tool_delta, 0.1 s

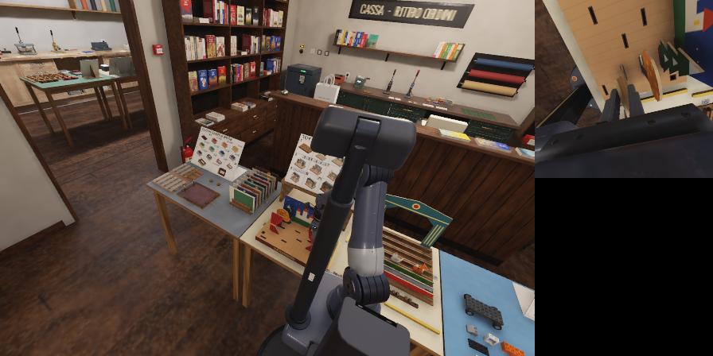R 305 847 729, -1 100 0, 52 0 85, 16. Base. Camera 972, 5 58 81, 100 -9 0

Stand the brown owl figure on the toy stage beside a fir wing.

R500500498500500500501 B500500500
